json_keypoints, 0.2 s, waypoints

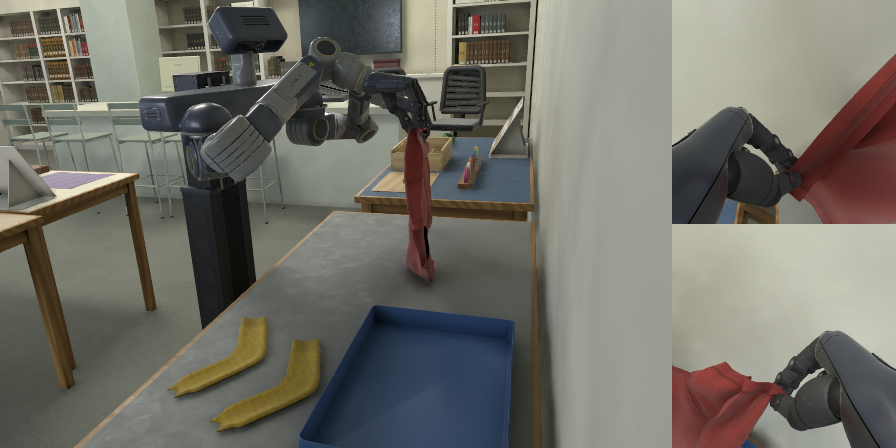R 520 -50 432, 41 14 -90, 85 30 43, 0, tips 15 39 124, 21 50 125, 7 50 126, -12 47 122, -28 49 109. L 402 308 333, 30 7 -95, -92 -22 -31, 2, tips 16 -35 125, 22 -52 126, 8 -52 127, -13 -47 121, -27 -49 109. Base. Camera 918 -1126 599, -47 82 -32, 88 48 -5
{"right": {"points": [471.1, -67.2, 540.4, 511.8, -53.3, 427.9, 528.8, -47.4, 436.5], "thumb": [15.2, 39.2, 123.5], "index": [20.7, 49.8, 125.1], "middle": [7.3, 50.2, 125.8], "ring": [-12.3, 47.3, 121.9], "little": [-27.9, 49.0, 108.7]}, "left": {"points": [365.4, 299.2, 446.9, 391.9, 305.4, 329.5, 412.0, 310.2, 336.3], "thumb": [16.4, -35.1, 124.9], "index": [22.1, -51.8, 126.1], "middle": [7.8, -52.1, 126.7], "ring": [-12.7, -47.0, 121.2], "little": [-27.1, -49.0, 108.7]}, "base": [0.0, 0.0, 0.000]}

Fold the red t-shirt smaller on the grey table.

{"right": {"points": [454.4, -72.4, 558.8, 499.8, -57.5, 448.2, 516.5, -51.8, 457.7], "thumb": [19.0, 70.5, 107.5], "index": [19.3, 32.2, 116.3], "middle": [4.8, 40.5, 120.5], "ring": [-12.3, 47.2, 121.9], "little": [-27.7, 49.4, 109.2]}, "left": {"points": [349.9, 296.8, 472.4, 382.8, 305.1, 356.9, 400.9, 309.5, 364.1], "thumb": [19.2, -71.5, 107.6], "index": [18.8, -30.6, 115.9], "middle": [5.2, -39.2, 119.9], "ring": [-12.6, -46.8, 121.1], "little": [-27.5, -49.5, 109.2]}, "base": [-0.1, 0.2, 0.000]}
